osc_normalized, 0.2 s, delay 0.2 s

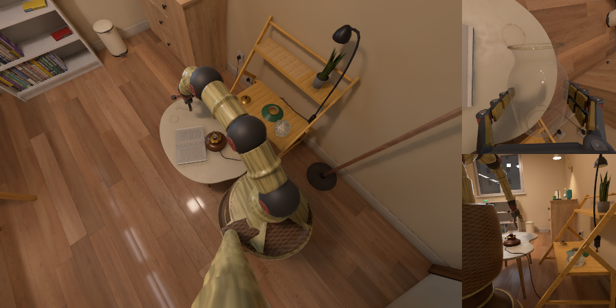R 872 156 229, 46 3 -89, 89 -4 46, 109. Base. Camera 33 172 1181, 34 -14 -93, -38 -92 0

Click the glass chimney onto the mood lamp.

[-0.105, -0.022, 0.078, 0.118, 0.050, 0.059, -0.51, 0.000, 0.000, 0.000]
